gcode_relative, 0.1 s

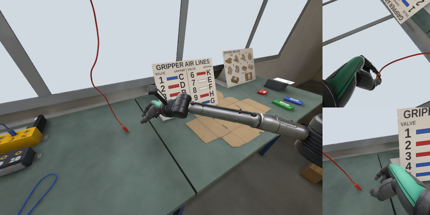R 594 56 87, 0 66 -75, 100 0 1, 17, tips 15 25 124, 15 69 125, 6 43 74, -10 40 66, -21 39 60. L 618 187 521, 61 72 -34, -76 65 0, 3, tips 15 -34 124, 16 -59 126, 7 -45 64, -10 -43 57, -21 -41 52. Base. Camera 191 -4 429, 81 -4 -58, -4 -100 1

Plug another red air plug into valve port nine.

T1 G91 G1 X0.0 Y0.0 Z0.0 A0.0 B0.0 C0.0 S16.9
T2 G91 G1 X0.0 Y0.0 Z0.0 A0.0 B0.0 C0.0 S0.0
